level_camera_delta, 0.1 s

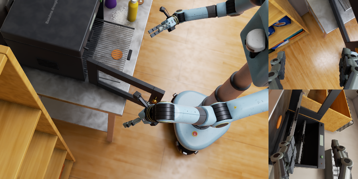R 259 1471 941, -73 -21 -65, 43 -88 -19, 75. L 120 1231 365, -38 90 20, 71 15 69, 104. Camera 2580, 9 93 37, 100 -9 0

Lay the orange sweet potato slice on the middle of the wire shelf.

R495503490479511482500 L498500487500500501500
